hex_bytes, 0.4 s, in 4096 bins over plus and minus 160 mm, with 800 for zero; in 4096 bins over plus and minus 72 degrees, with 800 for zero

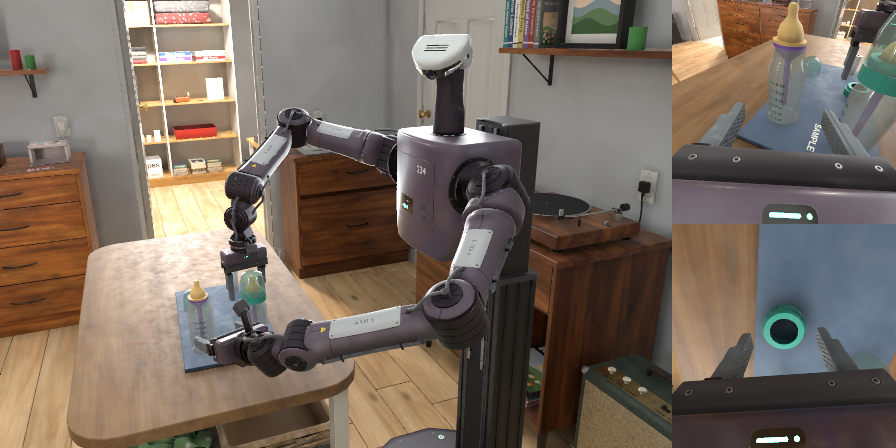R -251 637 1356, 0 100 0, -87 0 -50, 73. L -269 612 1091, -62 21 75, 77 0 64, 88. Base. Camera 698, -1 32 95, 100 3 0

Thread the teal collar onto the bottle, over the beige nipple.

7FC7FE81F800800800563822808A42800800800333800800800
